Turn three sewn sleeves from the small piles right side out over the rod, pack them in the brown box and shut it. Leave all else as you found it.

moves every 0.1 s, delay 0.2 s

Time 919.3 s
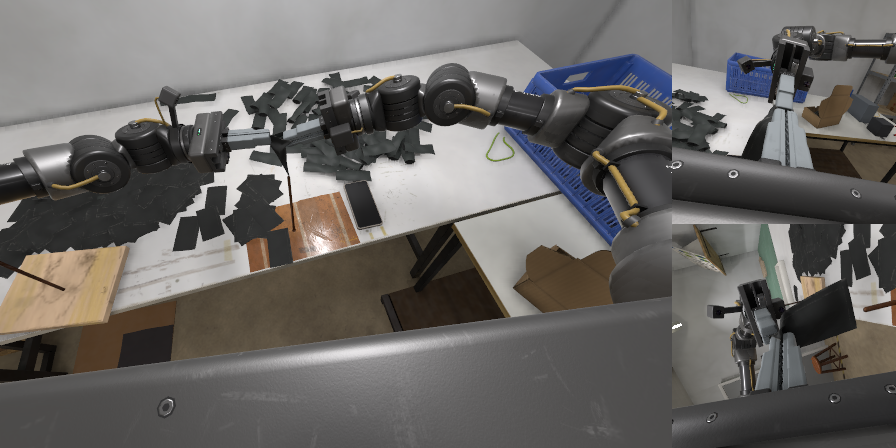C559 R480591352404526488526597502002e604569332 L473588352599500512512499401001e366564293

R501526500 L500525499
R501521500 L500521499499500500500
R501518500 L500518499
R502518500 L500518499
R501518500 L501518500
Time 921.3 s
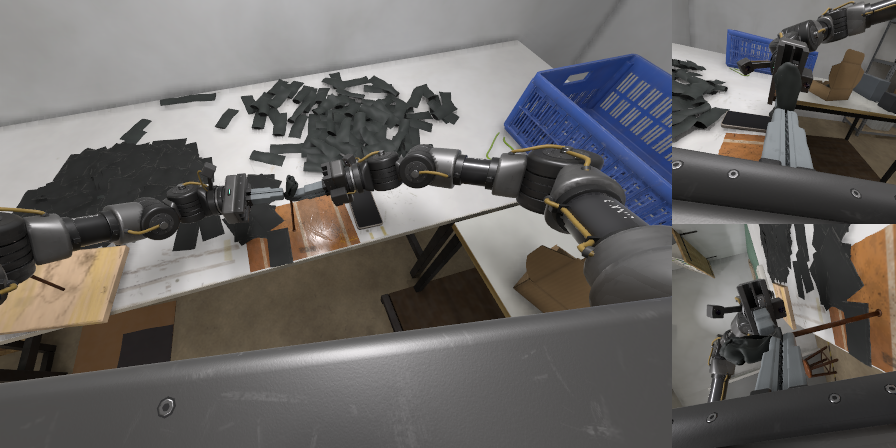C559 R479632350404526488526597503002e598590327 L473629350599499511511500401001e377588294

R500512498 L499512498
R500510499 L499510499
R500508499 L499507499
hold
L498505499
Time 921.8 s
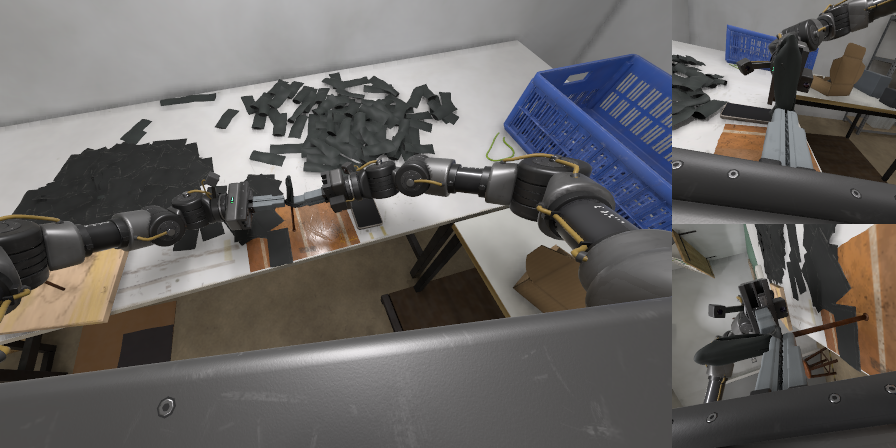C559 R479637350404525489524597503002e596594326 L473635350599499511511500401001e379592294

hold
hold
L498504500499500502514
L498504500499500502511
hold
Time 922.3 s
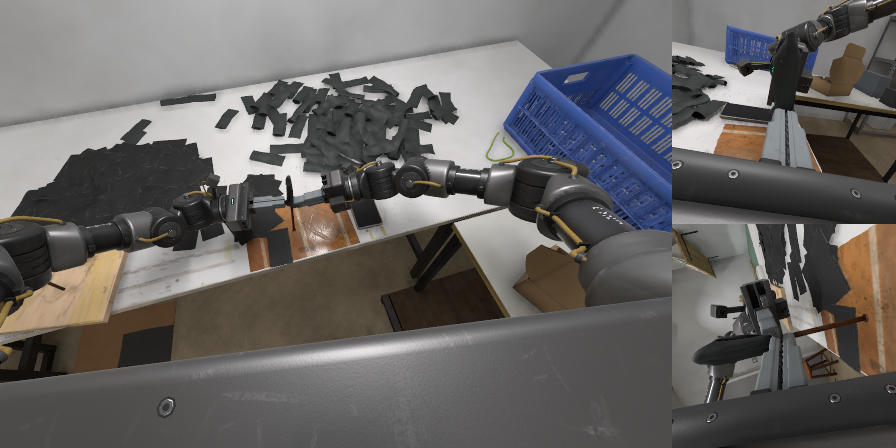C559 R478638350404524489524597503002e596594326 L473635350599498511511501401001e379592293

R500504500500500498500
L500499500500500500500
hold
R501502499500500499514
R501502499500500499507
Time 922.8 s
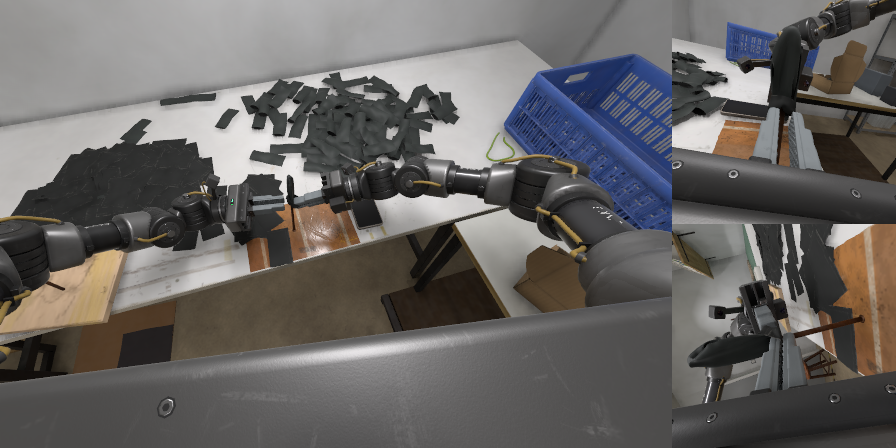C559 R479638350404525489525597503002e596594326 L472636349599500512512500401012e379592293

hold
hold
L497500499500500500538
L490500499
R505498501 L490496500498500502500
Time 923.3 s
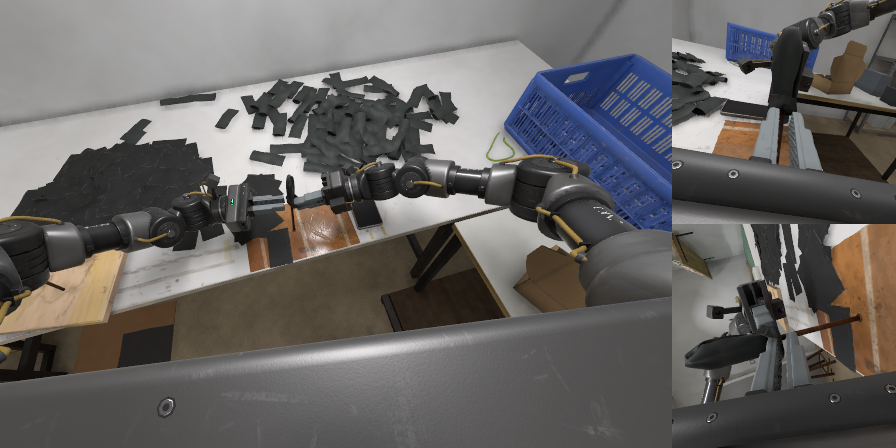C559 R479639350404526489526597503007e596594325 L472636349599500512512500401012e379592293

R515496502 L498487502495500505500
R523491503500500500533 L505480503492499508500
R524485503 L508478503491499509500e491467510
R519473502 L513484503493500507500
R511459501 L520495504
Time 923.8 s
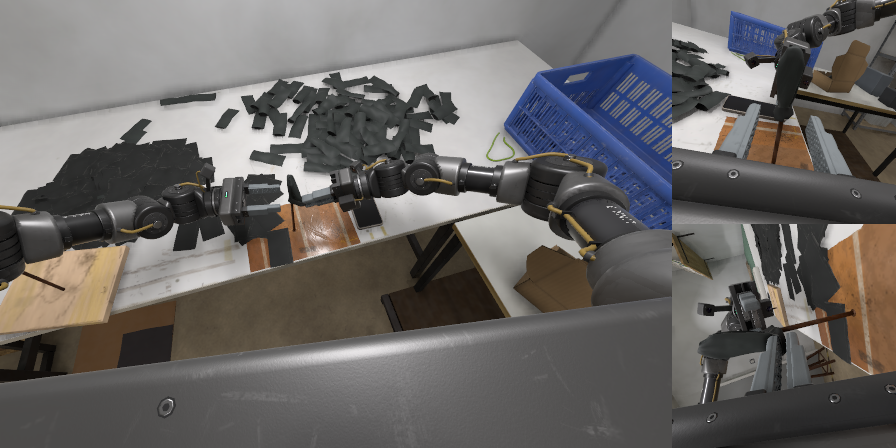C559 R485636350404526489526596503011e601592325 L471631350599508512513493401050e375585293

R504451501e515472506 L527503503499500501500
R498451499 L529505504
R496463498502498497500 L523504503500500500463
R496480498507497492500 L512502501
R496494499511496488500
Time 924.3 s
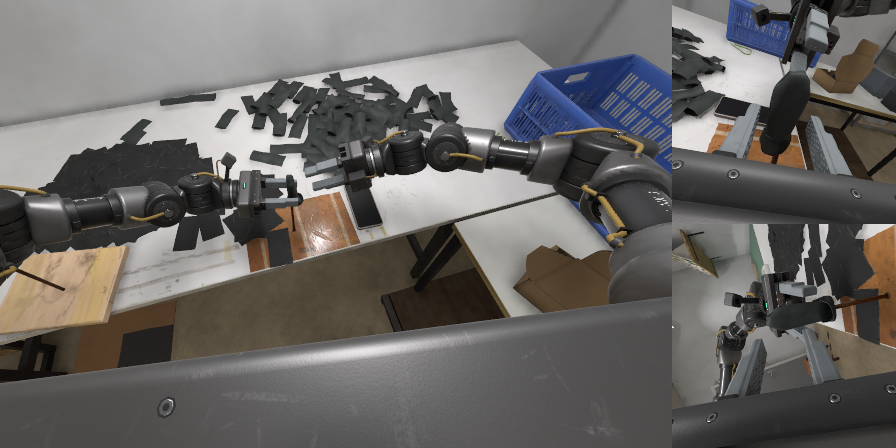C559 R489616351404527489527596503040e609581326 L483629352598514511513489401050e379581299

R496499499512495486500
R496499499513495486500
R496499499513495486500 L500500500
R497500499512495486500 L500504499500500500496
R496499499512495486500 L499511498
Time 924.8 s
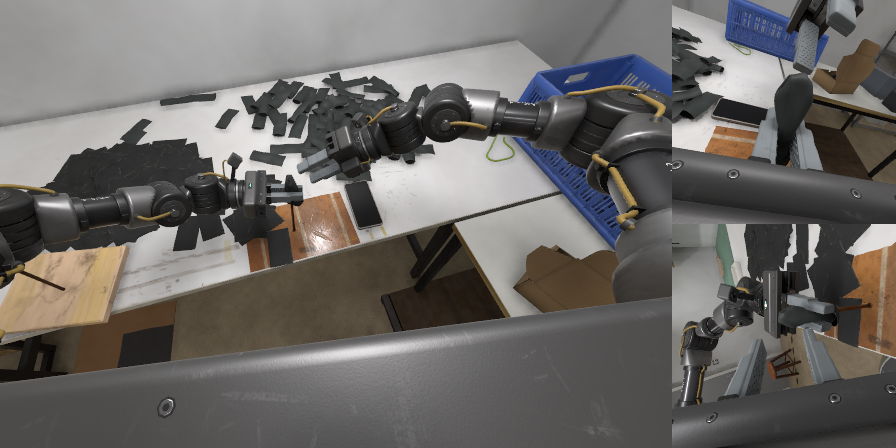C559 R487612350413549490545586524040e605568332 L484630352598513511513489401013e381582301

R495500499512495486500 L498517498
R495500499513495486500 L499518498
R495500499513496486500 L499519497
R495500500513496486500 L499519497
R494500501512495486500 L498520497
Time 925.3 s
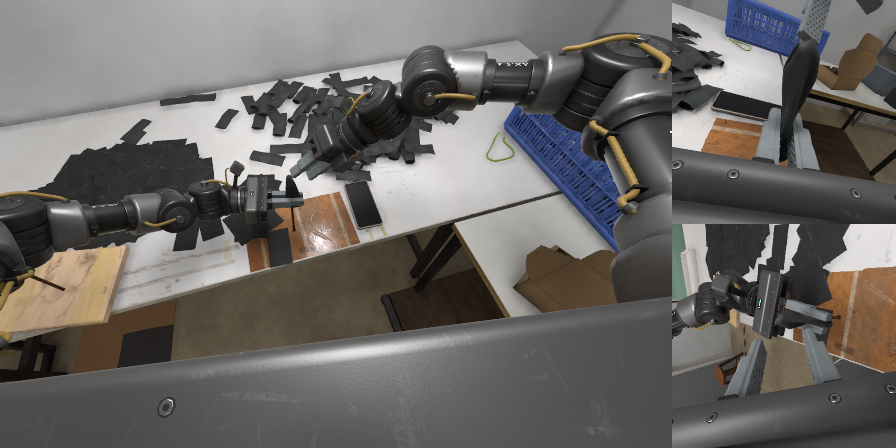C559 R485612350429570496561565546040e595554338 L484636351598513511513489401009e382586300

R494500500512495486500 L498520497
R495499500512496486500e464469503 L498520497
R495499500513496486500e463469501 L499519497
R495499500513495486500e463474500 L499515498
R495499500512495486500
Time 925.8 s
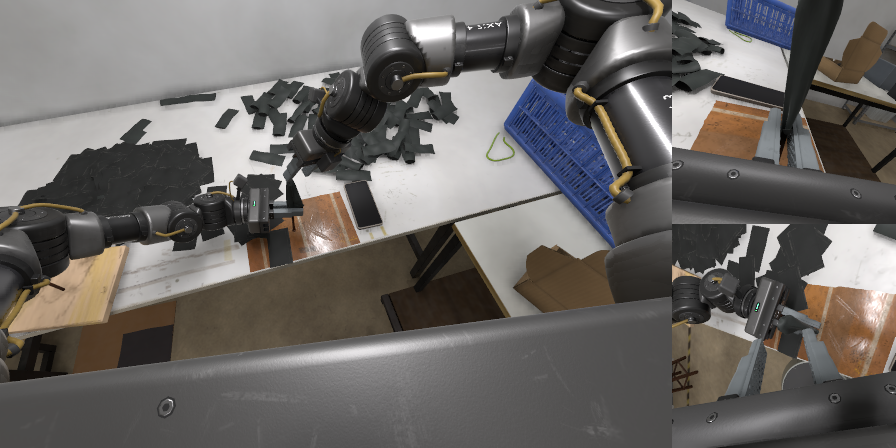C559 R482612350448585508570536562040e580540341 L483645350598513511513489401009e385591299

R496499501513496485500
R496498501513496486500 L500500500
R496498500510497489500
R498499500505498494500
hold
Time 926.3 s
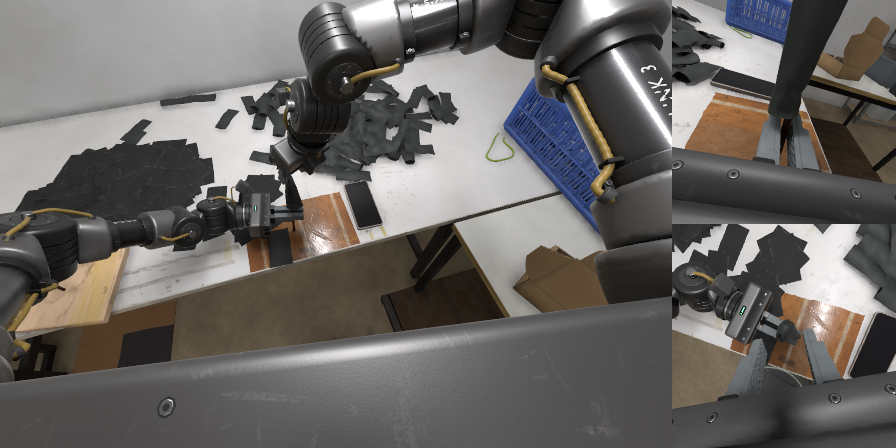C559 R480612351469592525569504572040e560528340 L483649349598513511513489401008e387594298

hold
hold
hold
R499500499
R499500499
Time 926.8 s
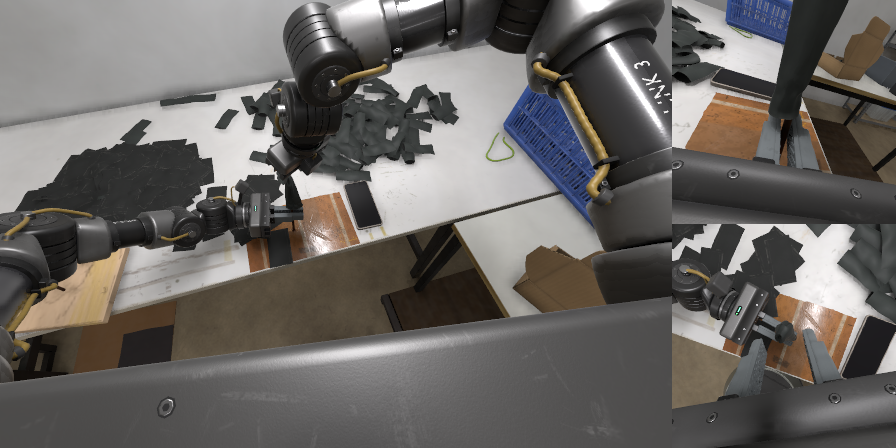C559 R480612351472592527568500573040e556526339 L483649349598514511513489401008e387594298

R499500498
hold
hold
hold
R498508501 L500500500500500500532
R497516502
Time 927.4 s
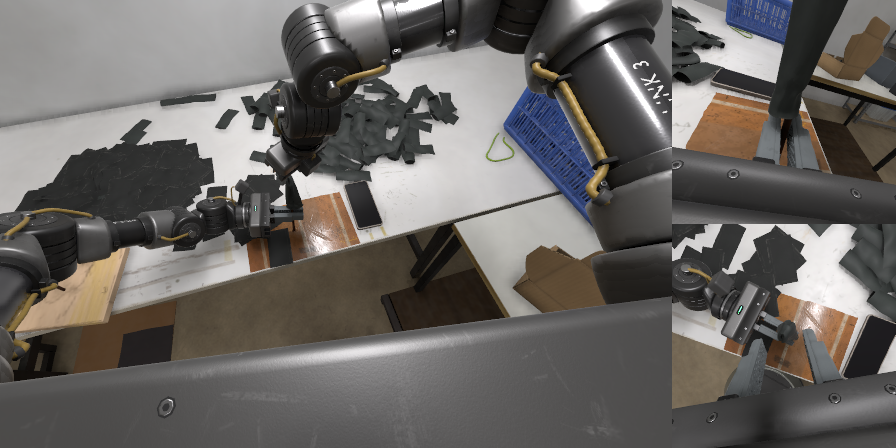C559 R479612350472592527568500573040e555526339 L483649349598513511513489401008e387594298

R496520502
R496519503 L499500500
R496519502 L490498498
R497517502500500500473 L480497497
R498511501 L475496497
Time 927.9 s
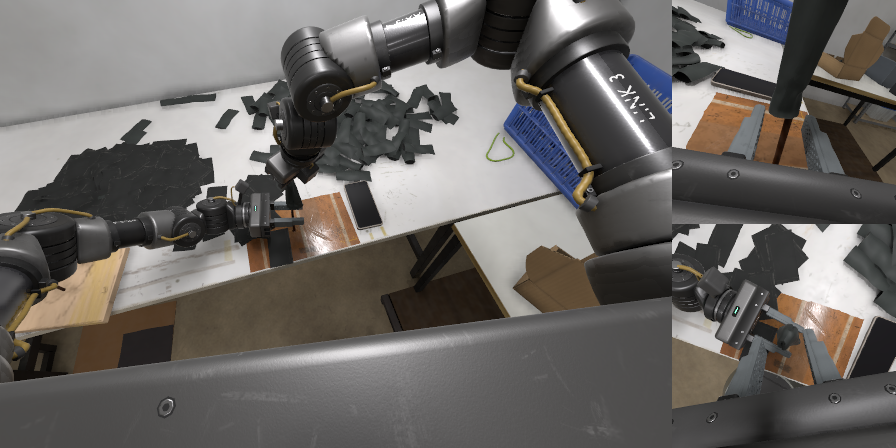C559 R478619351472592527568500573040e553532340 L483649349598513511513489401040e387594298

L474496496
L475496496
L477497496
L485498498
L493499499
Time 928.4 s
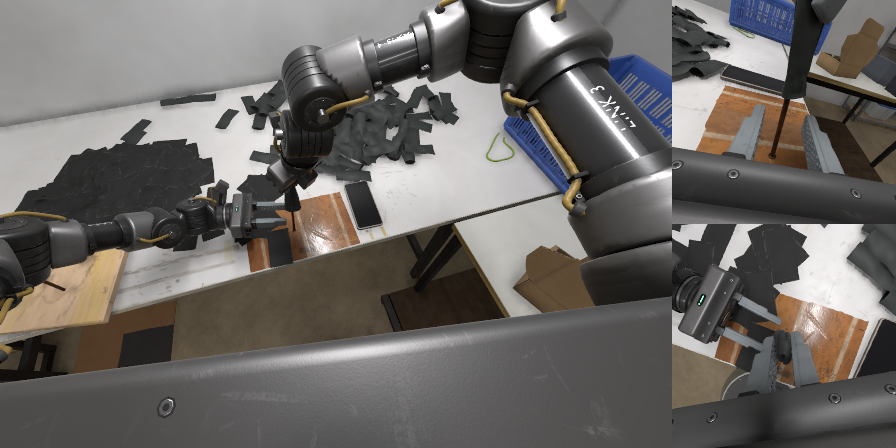C559 R477624352472592527569500573014e552535340 L471647348598514512513489402040e379591294

hold
hold
hold
R499499498500500500497 L488482498500500500534
L477464497500499501500
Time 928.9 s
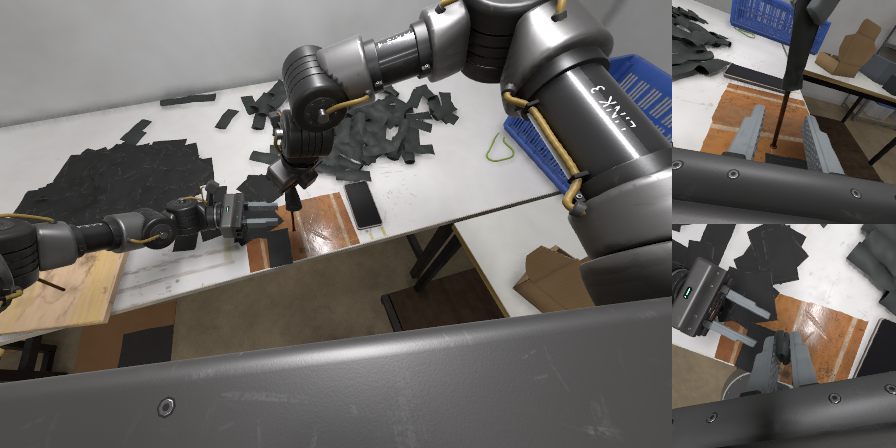C559 R477624352472592527569500573014e552536340 L467646347598514511513489401040e377590293

L473454500499496505500
R498499497500500501497 L476454503498493508500
L478453507498490511500
R498497497500499500500 L479455508497489513500e476450485
R499488498 L479454509497488513500
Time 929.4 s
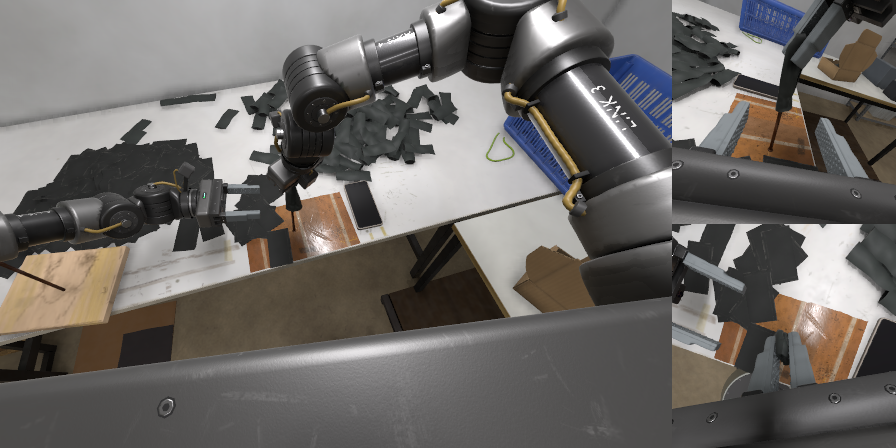C559 R477624352472592527569500572011e552536340 L457630348597520517519488403074e365575288

R500477500 L479453509497488513500
R500470501e503475496 L479454508497488514500
R501469501 L478454508497488514500
R502465503500500500497 L478454509497489513500
R503461506 L479454510497489513500
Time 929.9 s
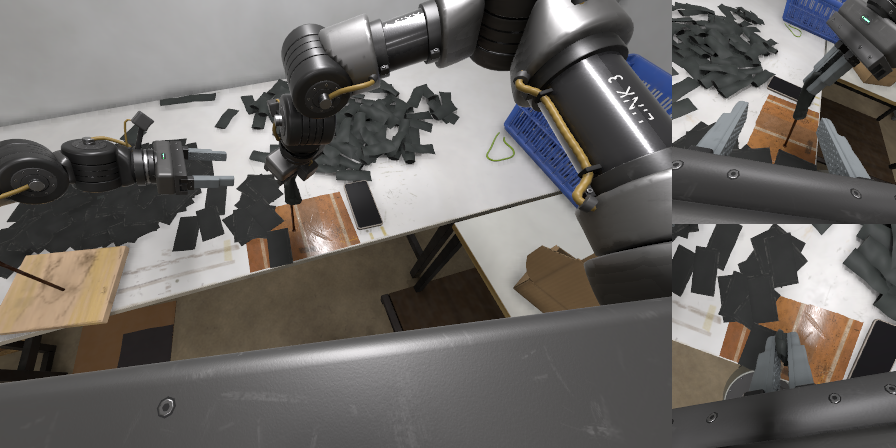C559 R477617353472592526568500573009e554530339 L446606353583543535542491410074e355551279

R505458507 L479454510497488514500e502459494
R506458507500499500500 L480456508497488513500
R511464511501494500500 L487470505498492509500
R516474516501487501500
R519482520500483501500
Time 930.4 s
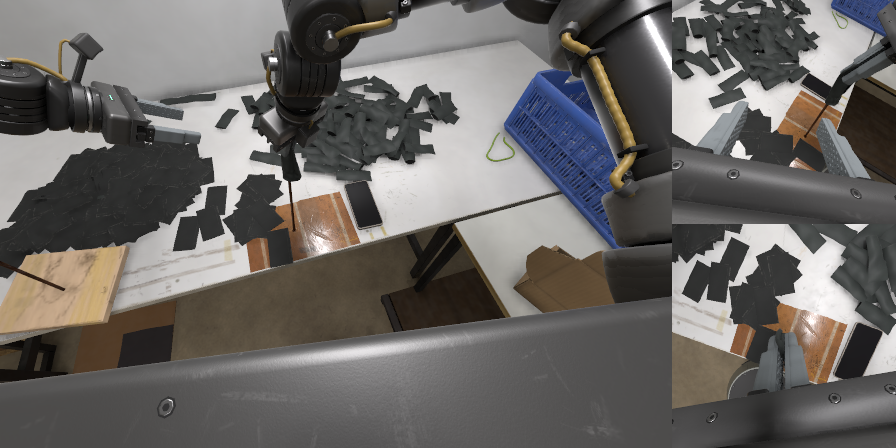C559 R479597355471592526568500573004e558517336 L435583357562562548562499421074e354532274

R522485522500482501500
R523486522500481502500
R523486521500481502500
R524485521501481502500
R523485521501481501500
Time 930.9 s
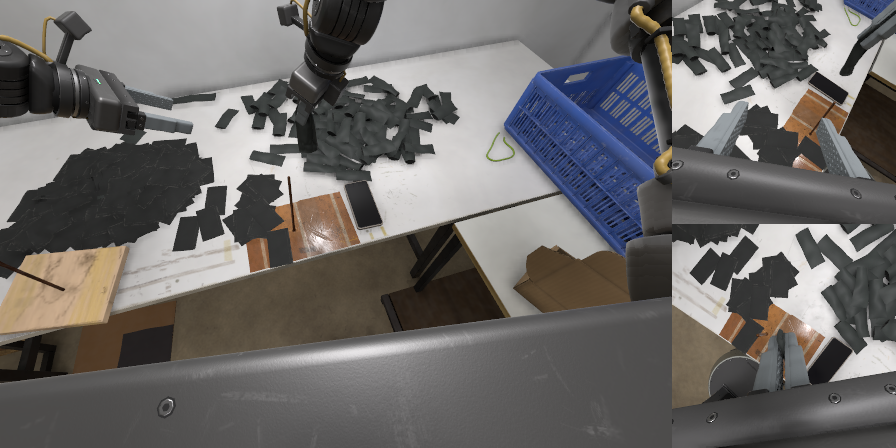C559 R489586364463591518545501589004e573513335 L434580358559564549564500423074e355529274

R523486521500481501500 L500500500
R523486521500481501500
R523486521500482502500
R524486521501482501500
R524486521501481501500
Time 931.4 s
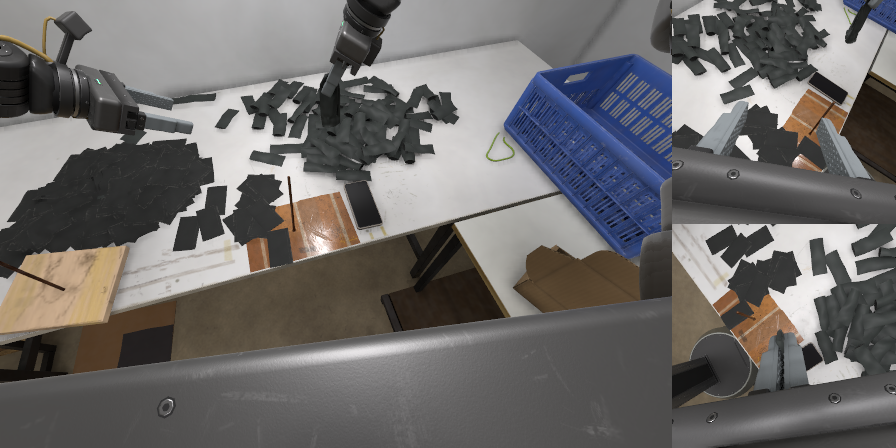C559 R501579375457590505512501599003e581512334 L434580358559564549564500423074e355529274

R522487519501482501500
R514491512500488501500
R505497505
hold
hold
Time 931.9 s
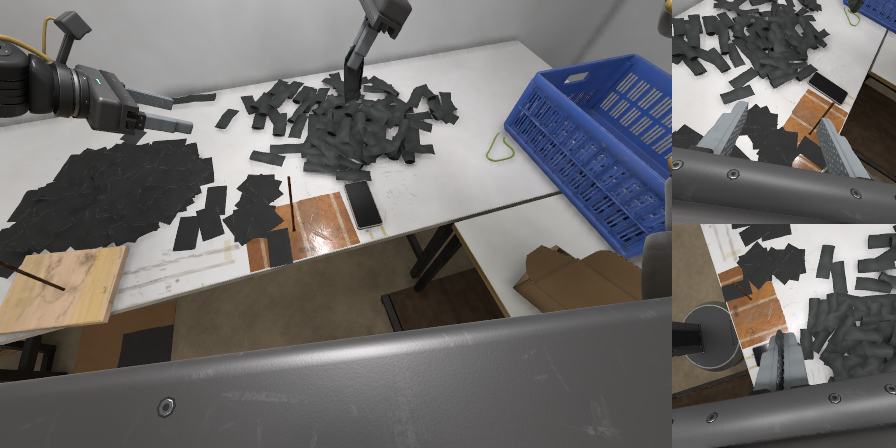C559 R512572385455589492483500599003e577508333 L434580358559564549564500423074e355529274

hold
hold
hold
R501499501
R502499501
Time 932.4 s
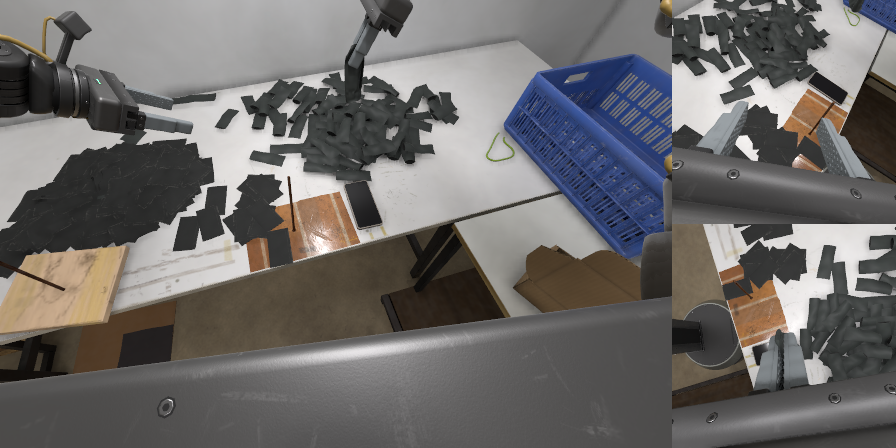C559 R512572385455589492482500598003e576508333 L434580358559564549564500423074e355529274

hold
hold
hold
hold
B500500495
B500500487
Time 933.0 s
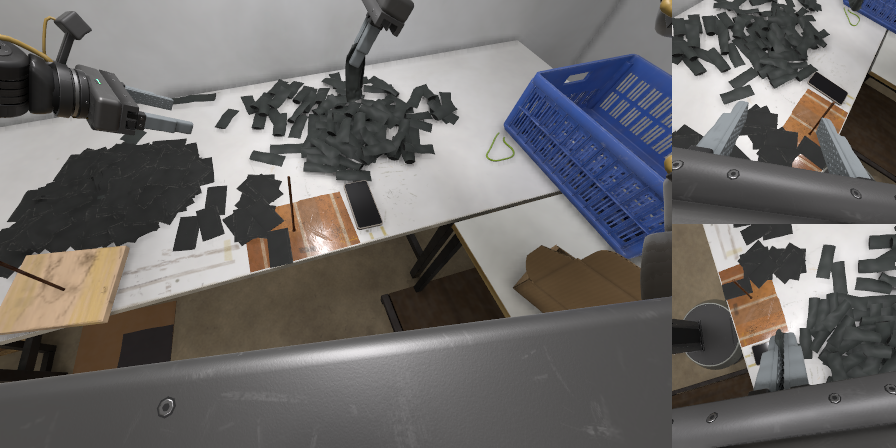C559 R512572385455589492483500598003e576508333 L434580358559564549564500423074e355529274

B500500477
R502500500 B500500468
R503500500 L502500501 B500500459
L502500501 B500500451
B500500445
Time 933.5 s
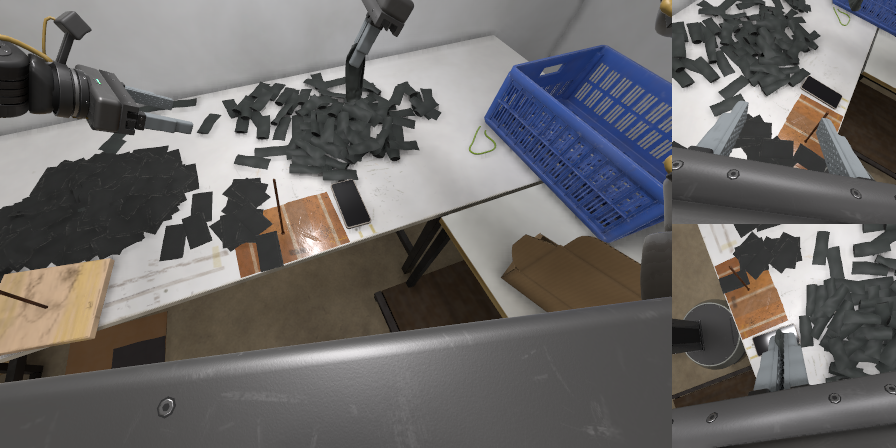C559 R513572385455589492483500598003e575508334 L434580358559564549564500423074e354529272

B500500438
R501500499 L501499500 B500500432
L502499500 B500500427
L502499500500501500500 B500500424
B500500421
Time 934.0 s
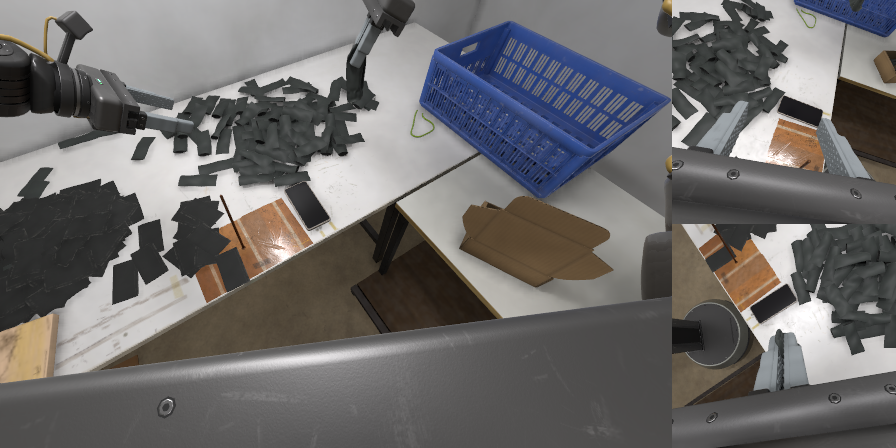C559 R513572385455589492483500598003e574508334 L434580358559564549564500423074e354529270

L501500499 B500500421
B500500420
B500500420
B500500421
R501500500 B500500423
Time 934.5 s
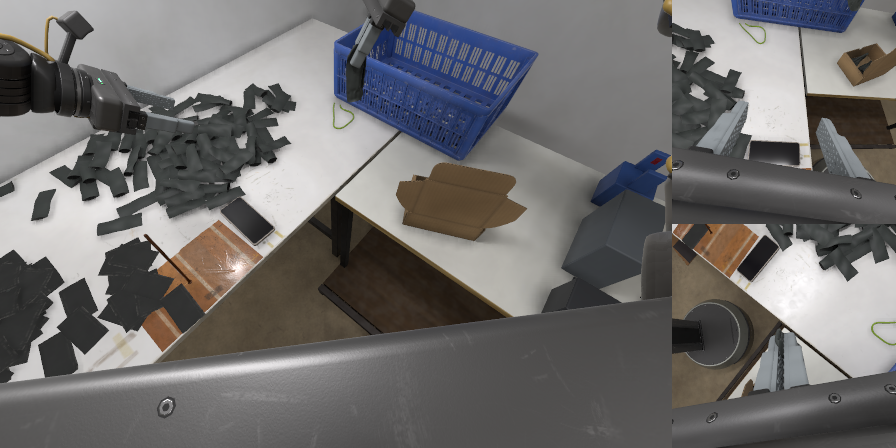C559 R513572385455589492483500598003e574508335 L434580358560564548563500422074e354529270

B500500428
B500500434
R499499499 B500500440
B500500447
B500500453
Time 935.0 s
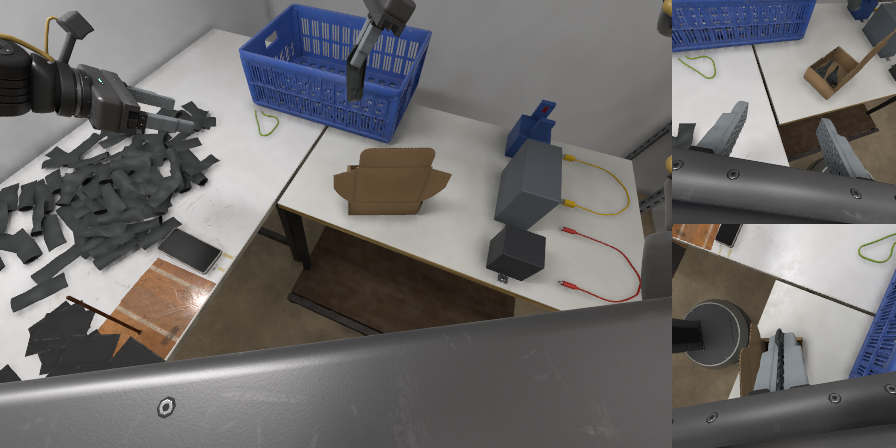C559 R513572385455589492483500598003e574508334 L434580358560564548563500422074e354529271

R499500500 L499500499 B500500462
B500500471
R498499499 L498500499 B500500479
R498499499 L498499499500499500500 B500500489
R498499499 L498499499
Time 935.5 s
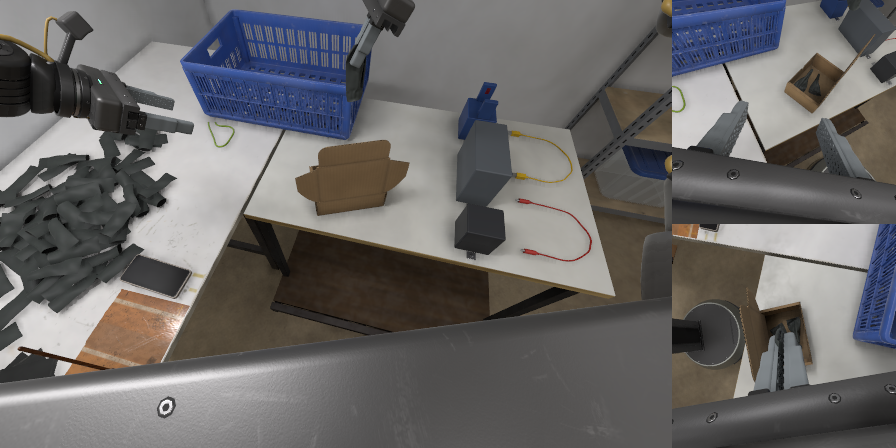C559 R513572385455589492483500598003e576508333 L434580358559564548563500422074e354529273

hold
R499500500
hold
hold
hold
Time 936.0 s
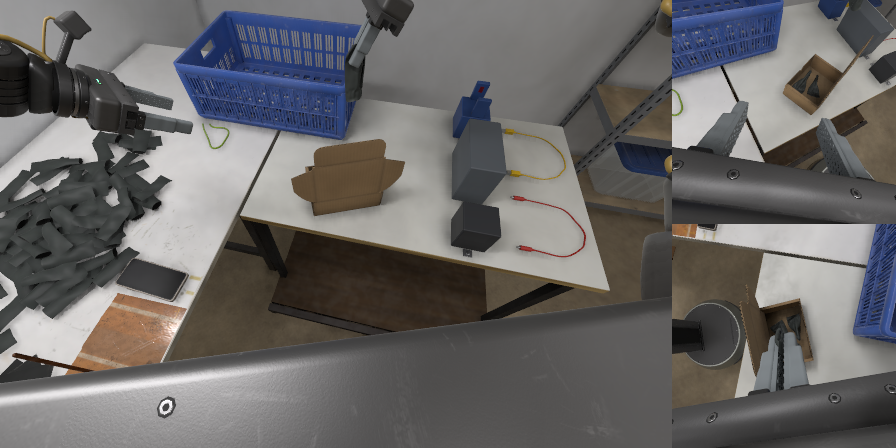C559 R512572385455589492482500598003e577508333 L434580358559564549564500423074e355529274

L500500500
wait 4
R500504500e500504500 L500504500e500504500
R500511500e500511500 L500511500e500511500
R500520500e500519500 L500519500e500519500
R500526500e501524501 L500526500e500524500
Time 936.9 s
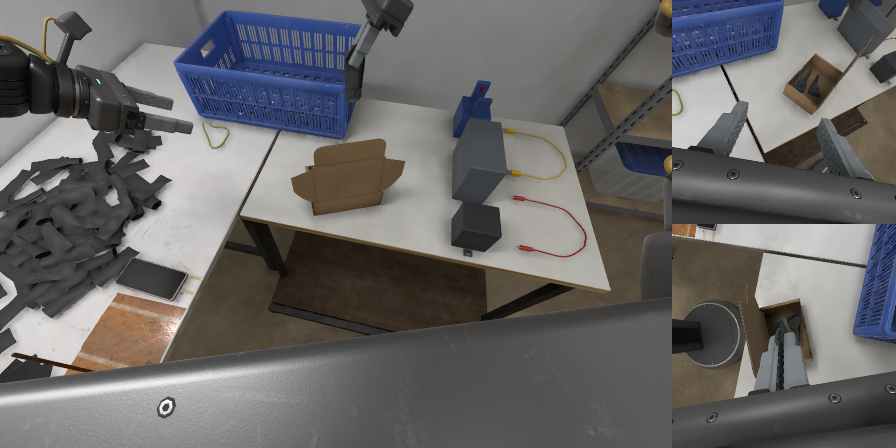C559 R512572386455589492482500598003e576507333 L434580358559564549564500423074e355529274

R500527500e501525501 L500527500e500525500
R500525500e501525501 L500526500e500524500
R500522499e500523500 L500522500e500523500
R501522499e500523500 L500522499e500523500
R500521500e500522500 L500521500e500523500
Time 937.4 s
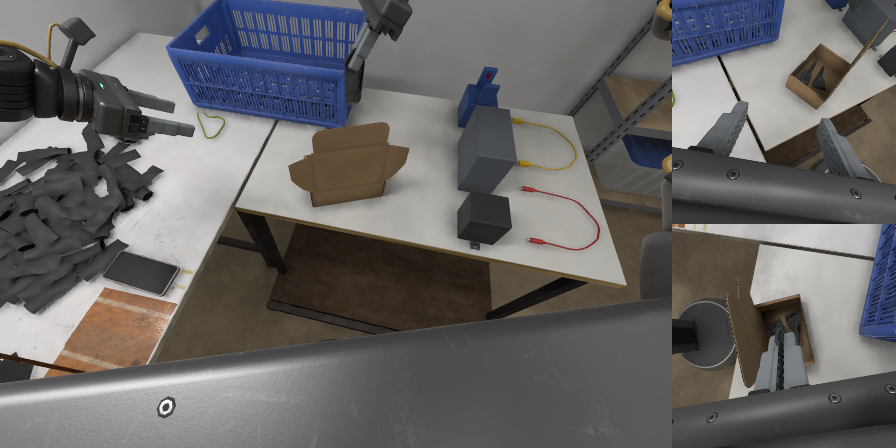C559 R512574385455589492483500598003e577507333 L434582358559564549564500423074e355529274

R500517500e499518499 L500516500e500519499
R500509500e498511498 L500508500e500512499
hold
hold
hold
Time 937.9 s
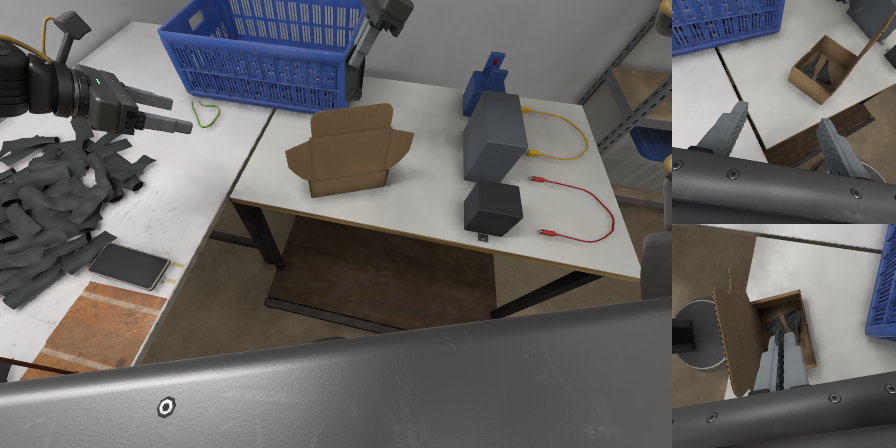C559 R512572385455589492482500598003e577507332 L434580358559564549564500423074e355529274

R500501500
hold
hold
R490519496499500503500
R481539493497500505500
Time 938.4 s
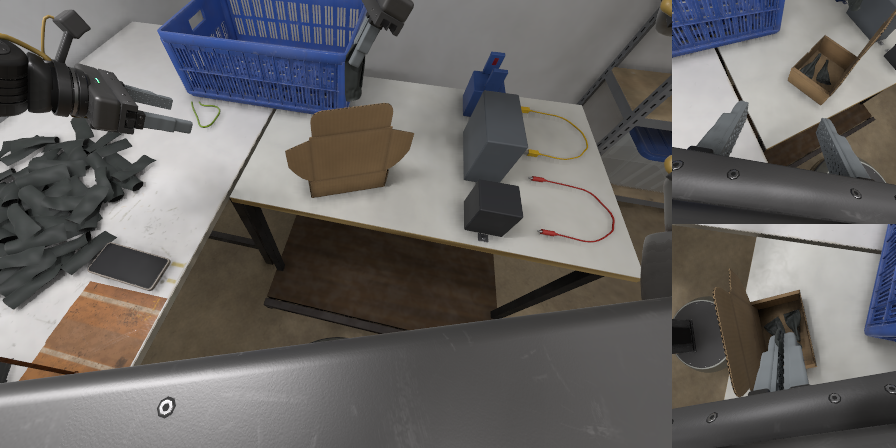C559 R512572385455589492482500598003e576507332 L434580358559564549564500423074e355529274

R476550492496500506500
R476550493496500507500
R477549493497500507500
R479548492497500507500 L500500499
R486544494498500505500
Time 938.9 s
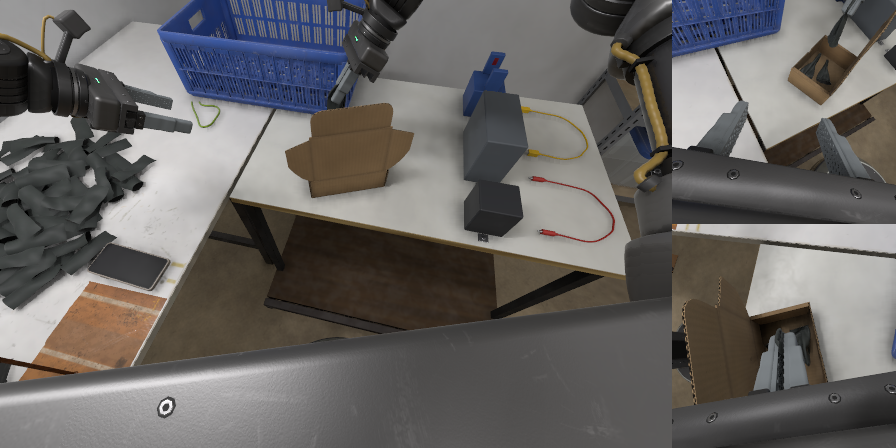C559 R502593382448584487482504598003e578521337 L434580358559564549564500423074e355529274

R494542496499500504500
R500541498500501503500
R504540499500501502500
R509535499500500502500
R513530500
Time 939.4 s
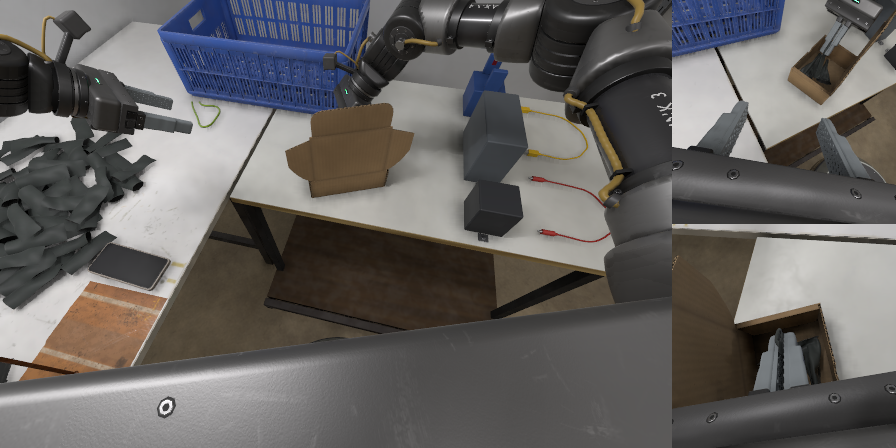C559 R498615380441580485482505598003e578539341 L434580358559564549564500423074e355529274

R516525501
R517521501500500499500
R516520502500500498500
R513519502500500497519 L503501498500501499500
R507512501 L520507490502507497500
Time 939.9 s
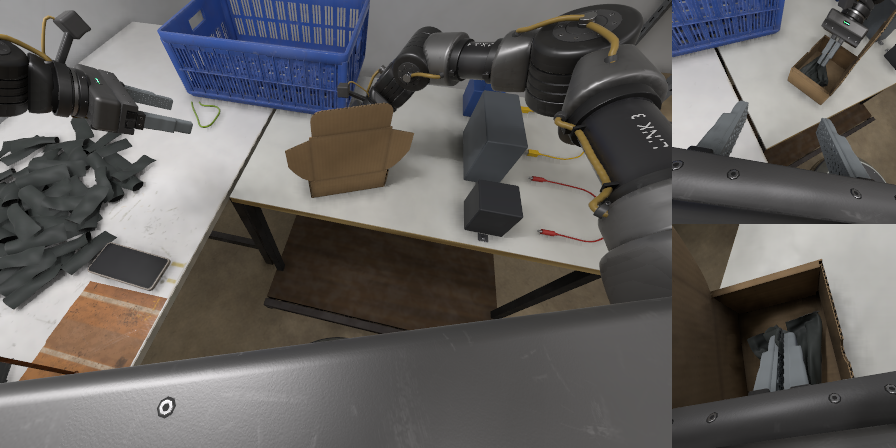C559 R505629380441579485482505598003e582549341 L434580358559564549564500423074e355529274

L538513481503513494500
L547516475504517492500
L550516474504518491500e505517515
L550516473504518491500
R501498501501500500500 L549516474504518491500
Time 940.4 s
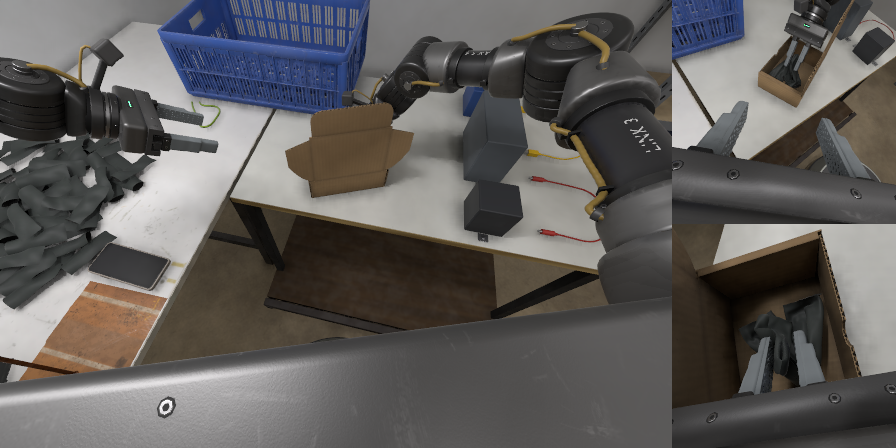C559 R507633381443581485482506598022e582551341 L449585350572557539548499412074e355534277

R504485503502500500500 L549516473504518491500
R507471506503500500500 L545515475504517492500
R511464507503500500500 L529509483502511495500
R515464506503500501500
R521465505502500503500
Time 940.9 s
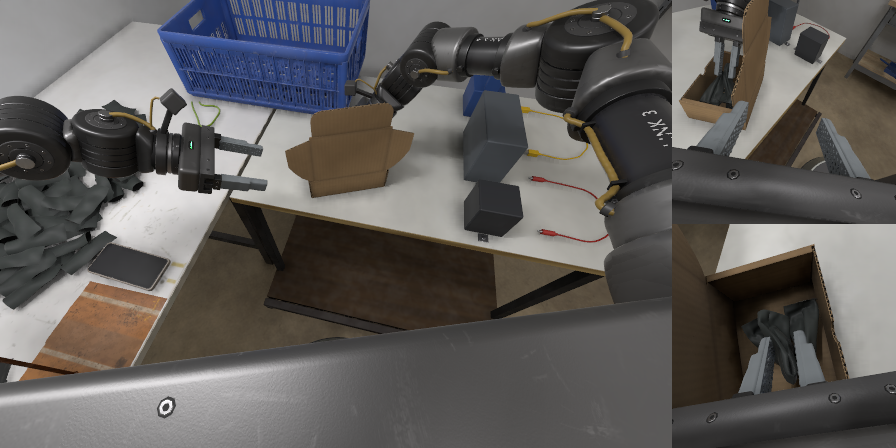C559 R509626382443581487482502598022e584547341 L473593337588543518520500402074e361544288

R529466505500500504500
R536468505499500504500
R540470503499500505500
R542471503499500505500
R542470503499500505500
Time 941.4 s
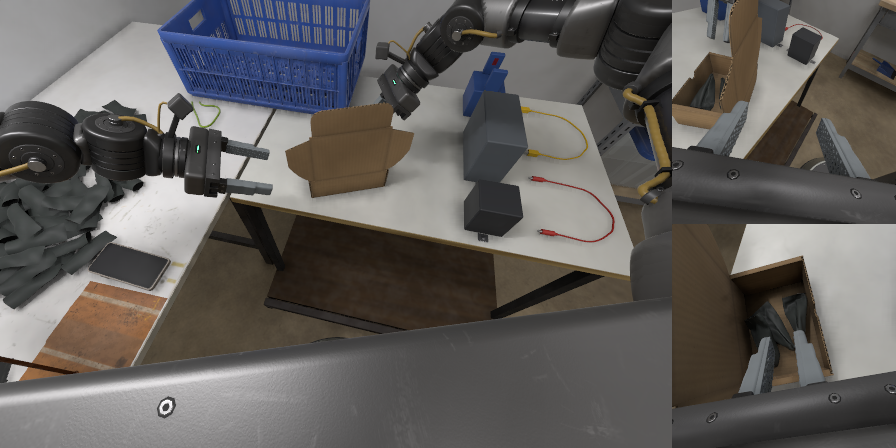C559 R523608385438578489482500598022e596537337 L474594336589543516518500402074e362546289

R541471502499499505500
R539473498498499505513
R533476488498500505500
R527481477499500505500
R519487463499500504500
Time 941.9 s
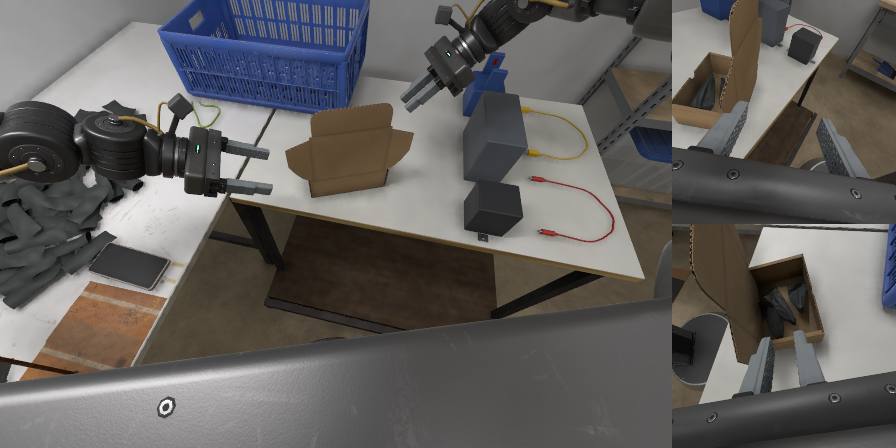C559 R544594385431572488482500598023e610530330 L474594336589543516518500402074e362546289

R513490458499500504500
R506494470
hold
R499500499
hold
